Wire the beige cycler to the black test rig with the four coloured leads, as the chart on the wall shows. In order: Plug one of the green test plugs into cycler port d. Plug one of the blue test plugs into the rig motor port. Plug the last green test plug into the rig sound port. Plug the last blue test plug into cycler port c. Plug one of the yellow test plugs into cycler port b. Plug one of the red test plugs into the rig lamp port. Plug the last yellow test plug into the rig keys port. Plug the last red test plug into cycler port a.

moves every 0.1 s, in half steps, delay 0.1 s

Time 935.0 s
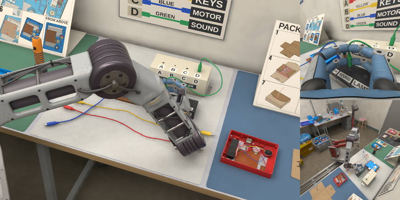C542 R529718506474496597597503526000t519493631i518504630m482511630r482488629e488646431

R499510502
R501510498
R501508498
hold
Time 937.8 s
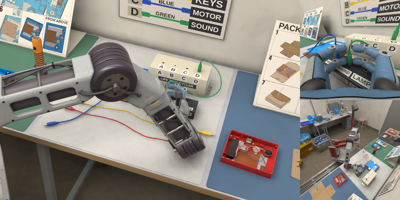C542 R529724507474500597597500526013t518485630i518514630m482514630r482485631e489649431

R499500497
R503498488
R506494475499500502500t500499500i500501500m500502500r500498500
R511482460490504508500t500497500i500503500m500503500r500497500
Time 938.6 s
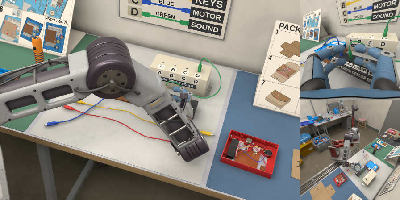C542 R531718496477508597597512522020t518482630i518518631m482519631r482482631e488639424

R504442482465502519500
R503438488466504517500
R499438490466506517500
R485444493466506517500
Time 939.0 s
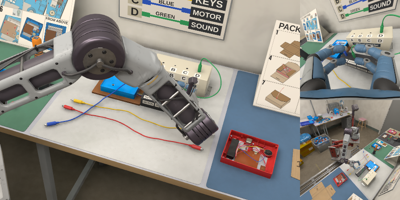C542 R533706491477530592594532513021t518482630i518518631m482519631r482482631e479618421

R472454492466508517500
R460466492468508518500
R454476491469510521500
R450488493469510521500
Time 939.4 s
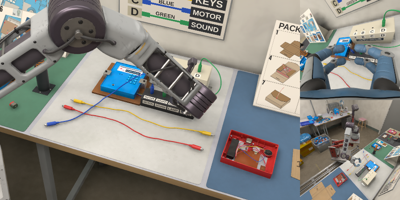C542 R527698490477546586590543500021t518482630i518518631m482519631r482482631e471607421

R449492492467510520500
R448498494468510518500
R446500493468512518500
R443504493467514515500
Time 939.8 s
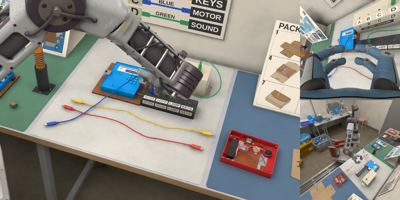C542 R516697487476563574581555480021t518482630i518518631m482519631r482482631e460594423

R442504495467514515500
R442506495467514512500
R440510494467516512500
R436512494466518510500
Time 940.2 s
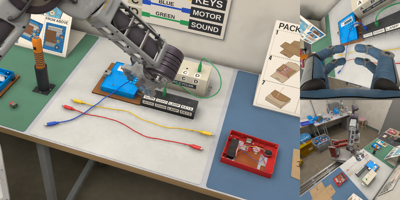C542 R505698486476575562573556461021t518482630i518518631m482519631r482482631e452589425

R436514494467518508500
R434514493466518505500
R431518493467518504500
R427522493467520501500
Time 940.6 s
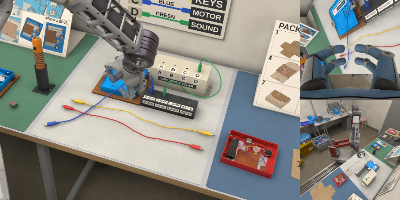C542 R492701484479586546563548439021t518482630i518518631m482519631r482482631e442582428

R425526492467520501500
R420530489467520496500
R417538489468522495500
R416546488470524491500
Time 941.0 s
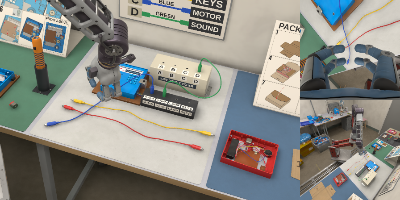C542 R476707482485595527553531421021t518482630i518518631m482519631r482482631e431577431

R414554487472522492500
R414558487476522490500
R418564488478522489500
R426560487485518491500
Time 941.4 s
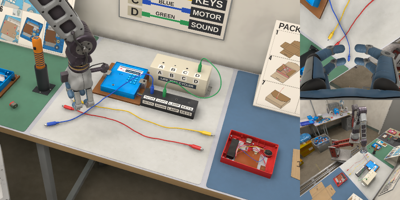C542 R459718479494599510540512409021t518482630i518518631m482519631r482482631e424576437

R437552487488514493500
R454538491493510496500
R468528495496506500500
R482516496497502501500
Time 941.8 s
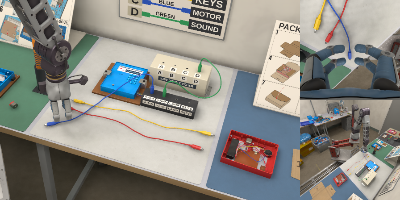C542 R446729477500600501531501405021t518482630i518518631m482519631r482482631e422579446

R491508499
hold
hold
hold
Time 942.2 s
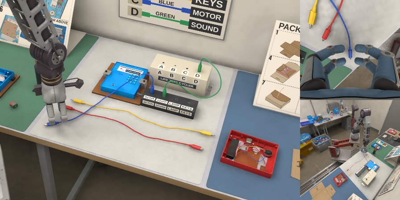C542 R443731477500600500530500405021t518482630i518518631m482519631r482482631e422580448

R498522499500498500500
R498542499500496500500
R498546499500496500500
R500534500
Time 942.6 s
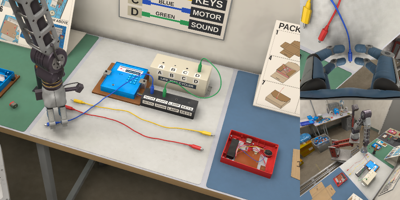C542 R443737477500600500532500405021t518482630i518518631m482519631r482482631e424583452

R500522500
R500514500
hold
hold
Rt500504500i500497500m500497500r500503500
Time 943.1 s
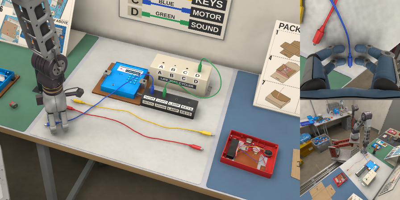C542 R443740477500600500532500405021t518482630i518518630m482518630r482482630e427586456

Rt500505500i500496500m500495500r500505500
hold
Rt500503501i500496501m500496501r500504501
Rt500502501i500496501m500496501r500504501
Rt500502501i500496501m500496501r500504501
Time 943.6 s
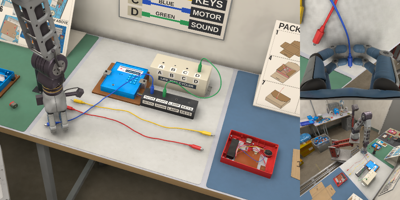C542 R443740477500600500532500405011t518487630i518514630m482514630r482486630e427586456

Rt500503500i500495500m500498500r500502500
R500506500t500504500i500495500m500501500r500499500
Rt500504500i500495500
Rt500503500i500495500
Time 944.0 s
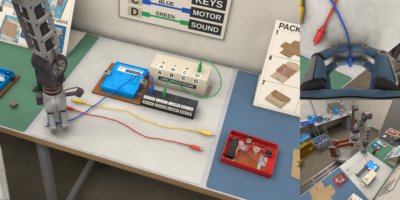C542 R443740477500600500532500405002t518491630i518509630m482513630r482487630e427586456

Rt500503500
Rt500503500i500495500
Rt500504500
Ri500495500
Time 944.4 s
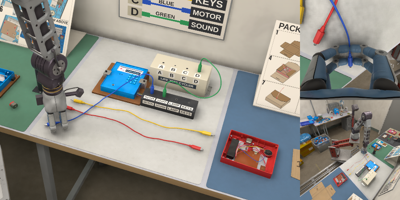C542 R443740477500600500532500405000t518492630i518507630m482514630r482487630e427586456

Rt500501499i500497499m500497499r500503499
Rt500503497i500494496m500494497r500506497
Rt500505497i500491495m500491496r500509496
Rt500505497
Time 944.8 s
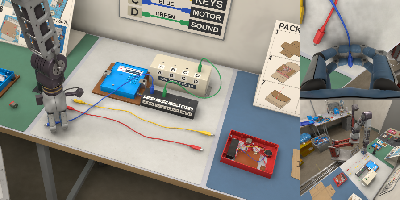C542 R443740477500600500532500405000t518492630i518507630m482513630r482488630e427586456

hold
hold
hold
hold
hold
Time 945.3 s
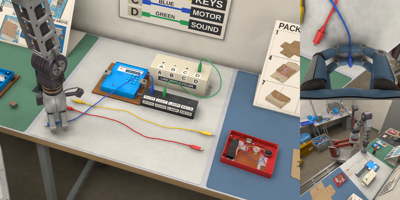C542 R443740477500600500532500405000t518493630i518506630m482512630r482488630e427587456

hold
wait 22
R505494503502500497500
R511484505506502494500
R518472509511502493500
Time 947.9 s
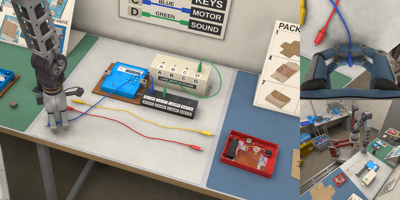C542 R444739477502600502532501405000t518493630i518506630m482512630r482488630e426585454

R524460510515502491500
R531444514522500483500
R538434518525500478500
R543432522527500475500
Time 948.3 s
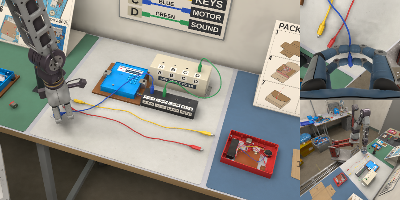C542 R450728481513598516532511406000t518493630i518506630m482512630r482488630e421578444

R550432526526500473500
R556434527525500471500
R566438531523502470500
R572446535522502469500
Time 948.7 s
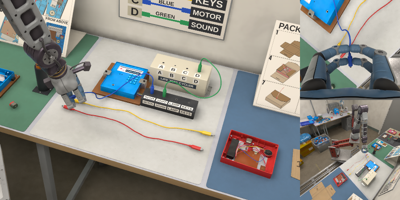C542 R463714487532589533535521409000t518493630i518506630m482512630r482488630e415573435

R580452542522500469500
R585458545517500468500
R588464547515502467500
R590470548514504466500
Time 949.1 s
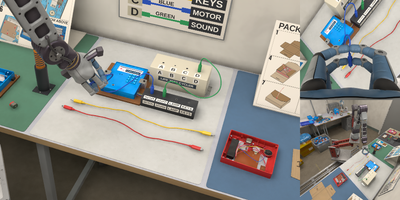C542 R478705495548576543539524411000t518493630i518506630m482512630r482488630e417573435

R592476549513504468500
R592478549511504467500
R594482550509504466500
R593484552507504465500
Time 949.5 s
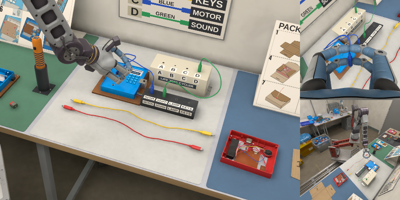C542 R498699505566559547543522412000t518493630i518506630m482512630r482488630e424578442

R594486553505506465500
R595490551505506465500
R595492551506508464500
R594494550506510464500
